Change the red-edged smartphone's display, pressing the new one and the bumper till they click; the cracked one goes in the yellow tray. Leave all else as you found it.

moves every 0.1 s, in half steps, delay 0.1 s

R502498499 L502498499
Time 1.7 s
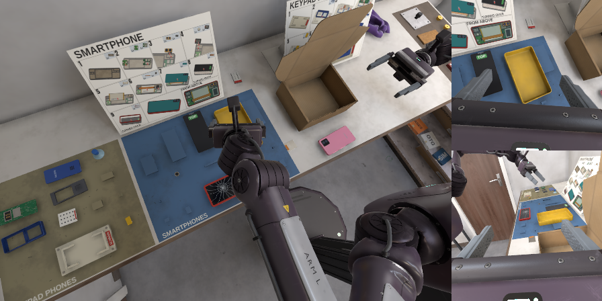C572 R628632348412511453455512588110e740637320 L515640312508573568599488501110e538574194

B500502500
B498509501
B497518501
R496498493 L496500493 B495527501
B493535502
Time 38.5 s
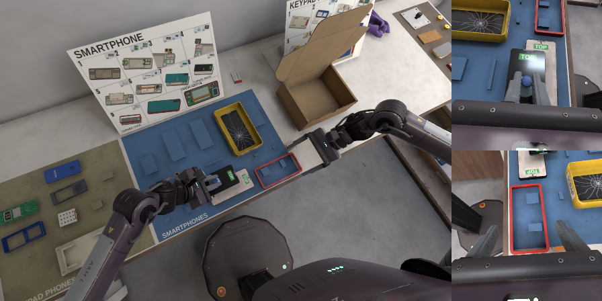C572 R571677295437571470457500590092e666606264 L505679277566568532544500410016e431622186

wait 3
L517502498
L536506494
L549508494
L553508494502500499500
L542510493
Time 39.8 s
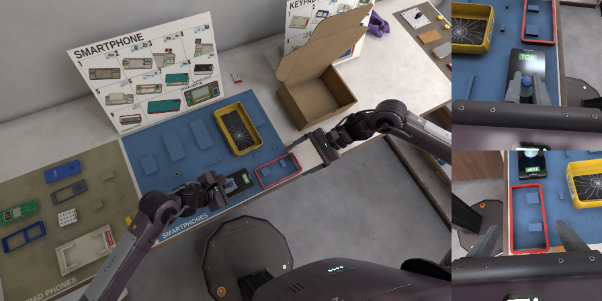C572 R571677295437571470457500590092e666606264 L518684276566568532543500410016e434629189

L501508497
L502510499500498500500
L500512500
L496512500498500501500
L494514497498502501500
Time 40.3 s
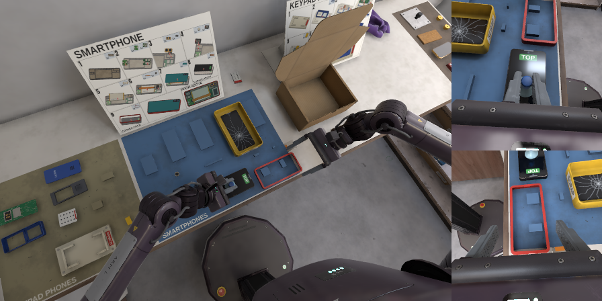C572 R571677295437571470457500590092e666606264 L518684276566567533544501410016e435629189

L494516494
L497518490
L501518490
L503520494
L504518498496498502500
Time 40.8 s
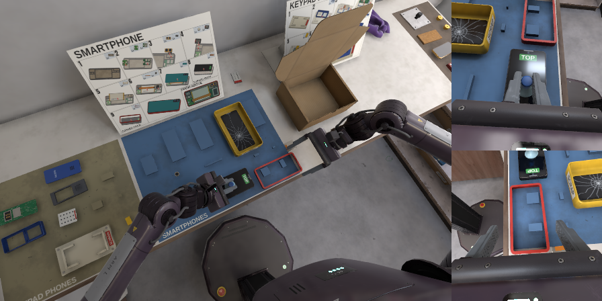C572 R571677295437571470457500590092e666606264 L518685276567566533544501410016e435629189

L501520497
L498520496496500500500
L496518497487500498500
R500500500 L496516500477500495500
L496514500472500490500
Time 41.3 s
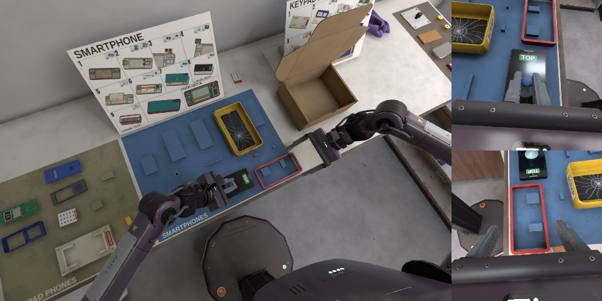C572 R571677295437571470457500590092e666606264 L518685276568566532544498410016e435630190

L496514500471500488500
L495514503469500489500
L495514503472500490500
L496512500482500496500
hold
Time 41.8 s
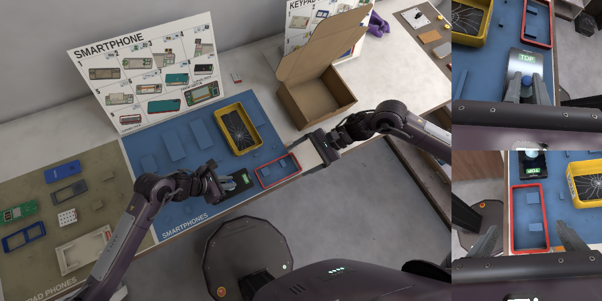C572 R572677295437571470457500590092e666606264 L518684278576563516541472413016e437632199

hold
R487508493 L498496496
R473520488 L498478496499498503500
R462528480498500501500 L497458499510500506500
R457534476 L491450500519500510500
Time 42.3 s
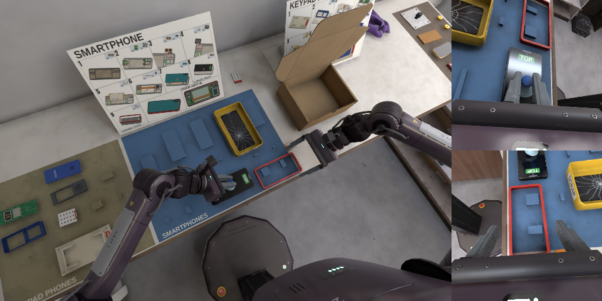C572 R569679294437571470457500590092e665608265 L518683278575565514542470414016e437631199

R463534477 L458462507516492509500
R474532485 L420476516510482506500
R482528492 L401488522506478503500
R487524493 L394498523505478504500
R495514496 L392500522503478505500
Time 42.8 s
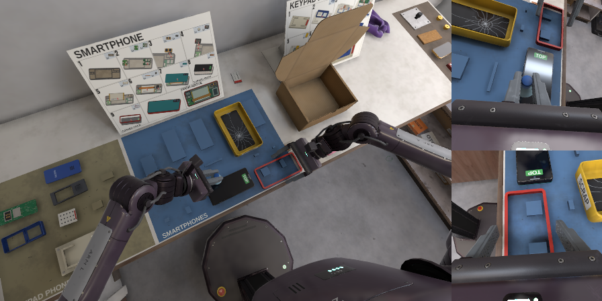C572 R560688290436571469457500590092e660614267 L502674281568567530553484417016e431622190

L393500522503476505500
L393500522503476505500
L393500522505476504500
L393500522504476503500
L393500522502478504500
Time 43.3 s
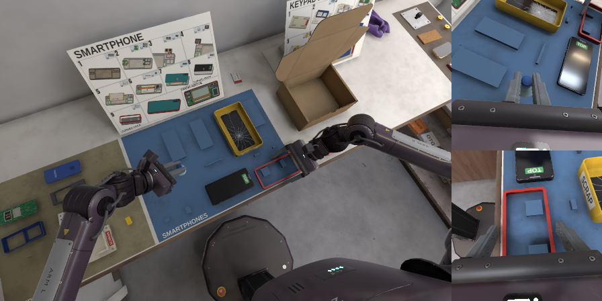C572 R559690290436571469457500590092e660615268 L472674288556569546571489430016e428614182

L393500522503478505500
L393498522503476505500
L393498522505476504500
L395498521505476504500
L395498521503476505500
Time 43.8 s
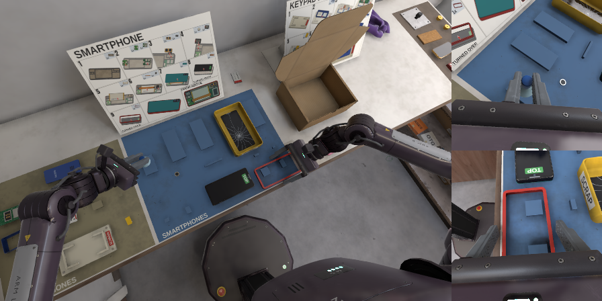C572 R559690290436571469457500590092e660615268 L442674295543569559584493447016e427611181

L393498522503478505500
L393500522503478505500
L397504520503476505500
L410524515503480505500
L429542511502484504500
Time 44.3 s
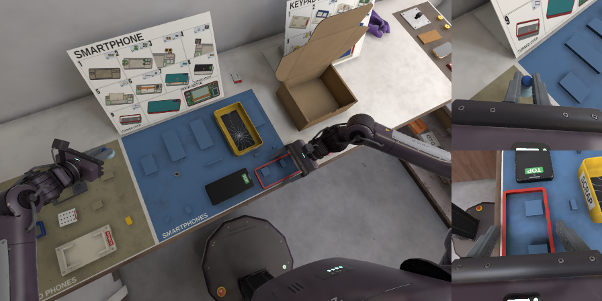C572 R559690290436571469457500590092e660615268 L412675301526569568594498466016e427613187

L453546510502488504500
L475540504
L491530500501496502500
L499522498
L504512498
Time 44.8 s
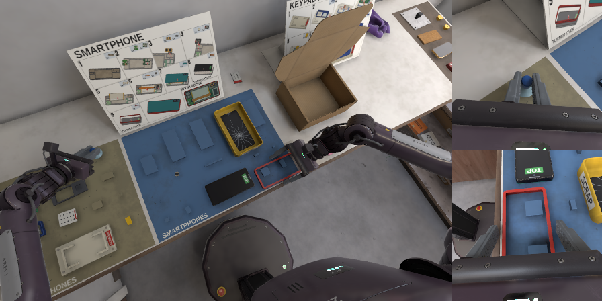C572 R559690290436571469457500590092e660615268 L400686304518568571597500475016e429618194

L504504498
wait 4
L504498498
hold
R504500498
hold
hold
R502498499500500500460 L504498498500500500524
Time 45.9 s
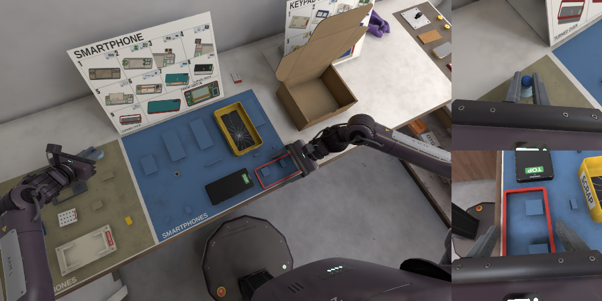C572 R559690290436571469457500590092e660615268 L400688304518568571597500476016e429618195

R502498499500500500460
R502498499501500502460
hold
R502500499500500500460
R502500499500500500490
R499496498500500500490 L503496496
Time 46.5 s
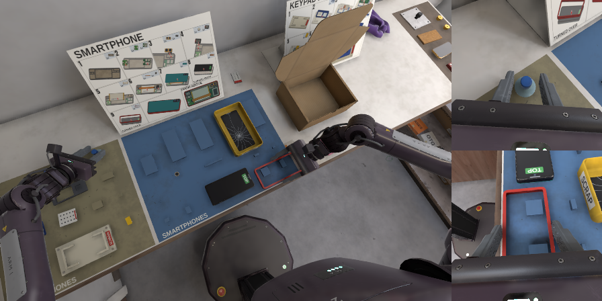C572 R559690290436571470457500590079e660615268 L400688304518568571597500476040e429619195

R491484496500500500490 L500484487
R479468491 L497468477
R457460480 L494452464
R435462472 L493438454e488472457
R417476468 L488428445502502499500
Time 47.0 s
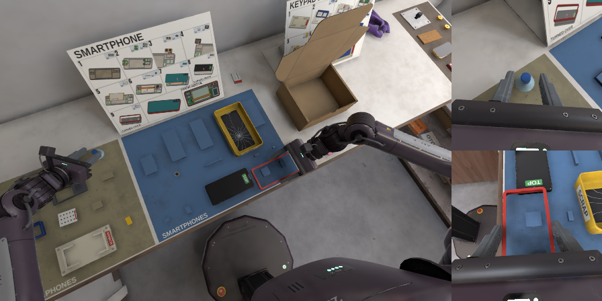C572 R554685288436571469457500590079e659615269 L399682299518568571597500476040e428615189

R406492465 L487426443
R405500463 L489434447502500499500
R407502464 L493444454
R416500466 L499458464
R426500469 L500470475503500501500
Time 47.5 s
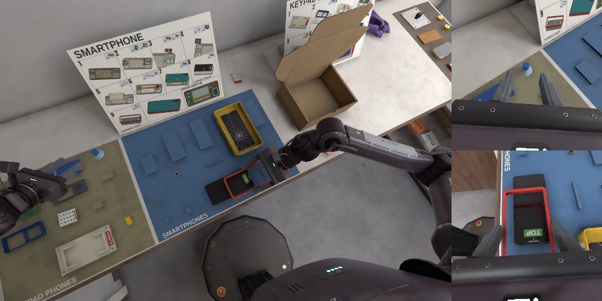C572 R528682278436571469457500590079e643624277 L395664285518567572597500475040e425600174

R446500479
R466498487 L503494494
R485498494 L504496498
hold
R504500498
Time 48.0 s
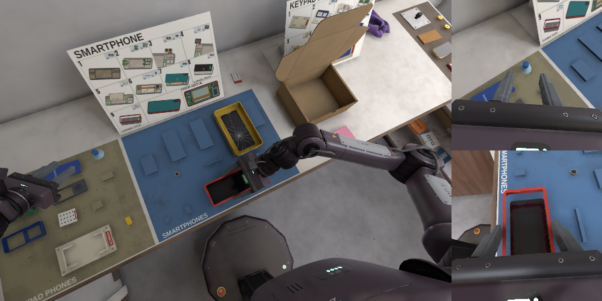C572 R514682274436571469457500590079e632629280 L395661283518567572597500475040e426594170

L504498495
hold
hold
hold
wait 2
L504496495
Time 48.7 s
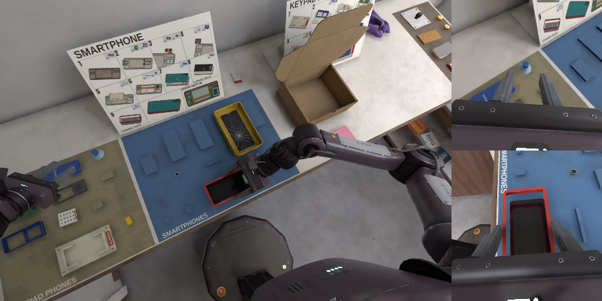C572 R515682274436571469457500590079e632629280 L395661283518567572597500475040e426594170

hold
L504496495
hold
hold
R501504497507500501500
R501508497514500501500
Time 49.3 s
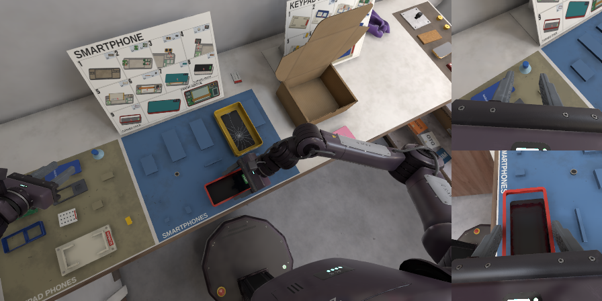C572 R514682274436571470457499590079e632629280 L395660282518567572597500475040e426593170

R502508499516500500500
R502508499513500500500
R502512499507500501500
R502512499
R502510499
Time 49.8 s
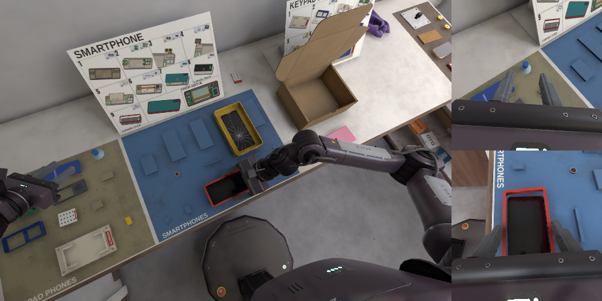C572 R514685273436573477457490590079e633630279 L395660282518567572597500475040e426593170

R502506499
R504502503
R506500506
R506500506
R503502505497500499500
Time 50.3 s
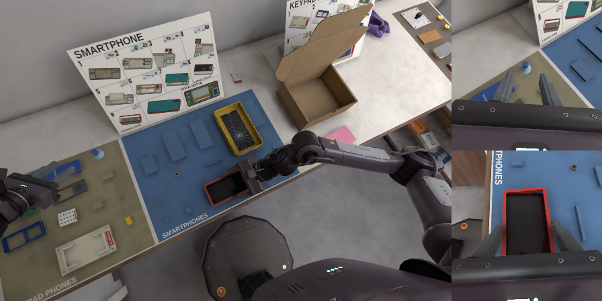C572 R514687274436573477457490590079e633630279 L395660282518566572597500475040e426593170

R503504505496500500500
R504504503493500499500
R504504503491502500500
R503506501491502500500
R503506501491500500500
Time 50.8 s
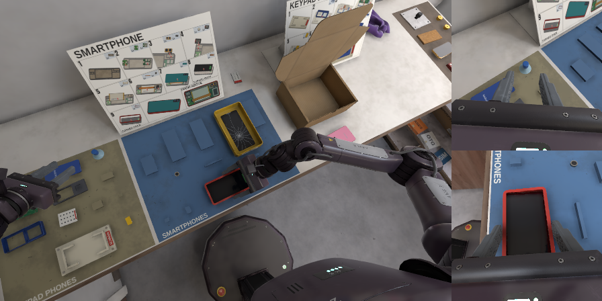C572 R515688275436572473457495590079e632630279 L395660282518567572597500475040e426593170

R502506499493500499500
R502508499
R503510496
R504514498500500500500
R504518498
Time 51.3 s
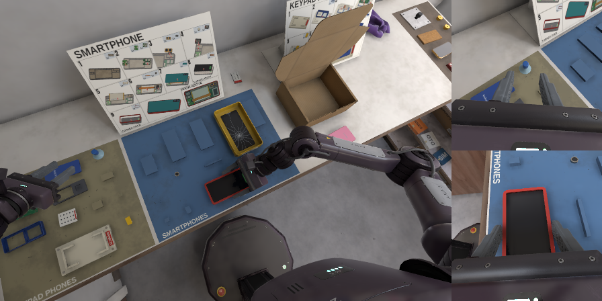C572 R515690276436570470457500590079e631631279 L395660282518566572597500475040e426593170

R504522498
R504522498
R504524498
R504522498
R504516498
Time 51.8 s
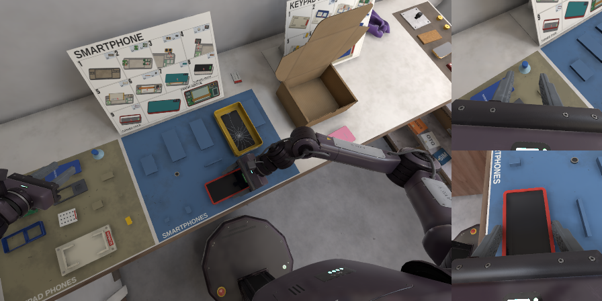C572 R515690276435569469457500590079e631631279 L395660282518566573597500475040e426594170

R504506498
R504500498
R504494498
R504492498
hold
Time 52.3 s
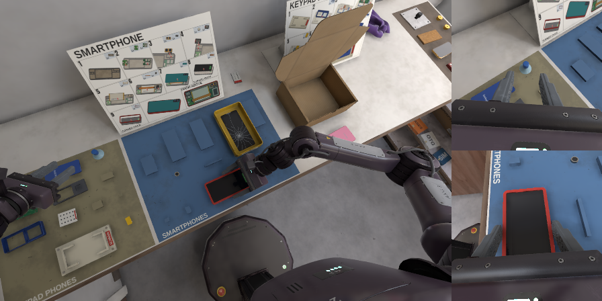C572 R515689276436571470457500590079e632631279 L395660283518567572597500475040e426593170

R503500496
R501504497
R502504499
hold
hold
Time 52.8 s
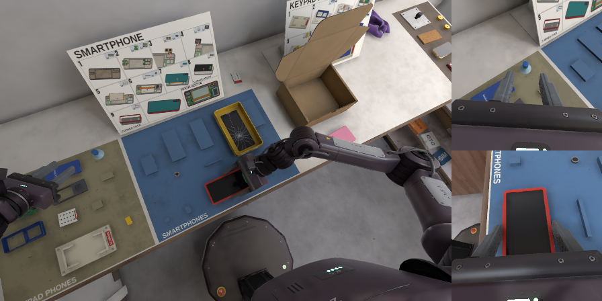C572 R515690276435570469457500590079e632631279 L395660282518567572597500475040e426593170

R504500498499500498518
hold
R504500498502500499500
R502500499
hold
hold
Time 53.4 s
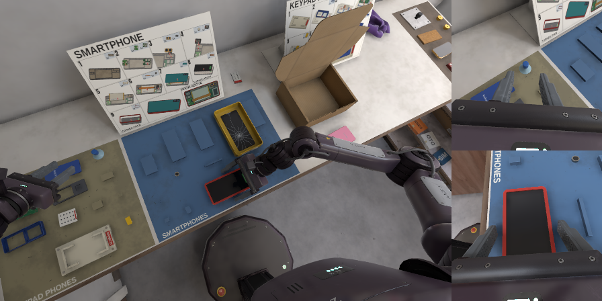C572 R515690276436570470457500590097e632631279 L395660282518566572597500475040e426593170

R504496500
R511486503
R518472508
R529456512
R538444516
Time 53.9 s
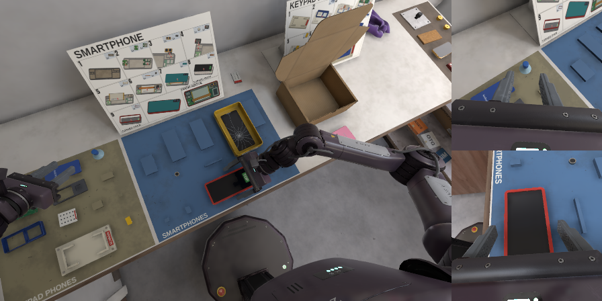C572 R517686277436571470457500590097e633630279 L395660282518566572597500475040e426593170

R544434517
R546430518
R544438517
R537448514
R528462510
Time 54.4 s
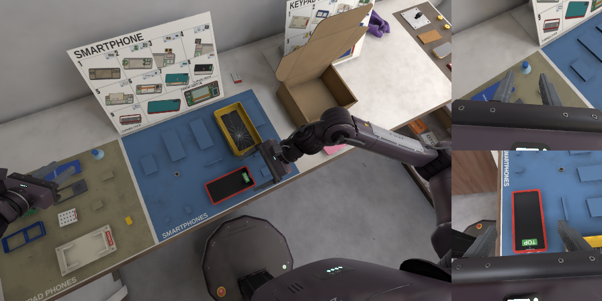C572 R530668282436571470457500590097e645619279 L395660282518567572597500475040e426593170

R519476506
R509488504
R504496500
hold
hold
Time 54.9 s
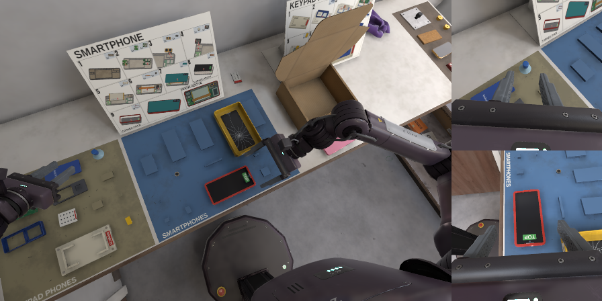C572 R532664283436570470457500590097e647617279 L395660282518567572597500475040e426593170

hold
hold
hold
hold
hold
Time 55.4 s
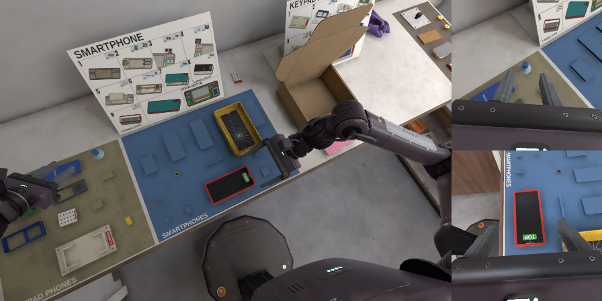C572 R532664283436571470457500590097e647617279 L395660282518567572597500475040e426593170

hold
hold
hold
hold
hold
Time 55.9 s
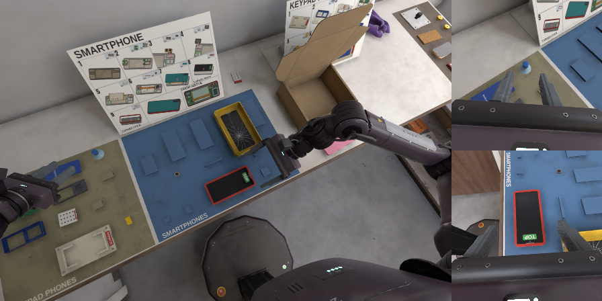C572 R532664283436571470457500590097e647617279 L395660282518567572597500475040e426593170

done
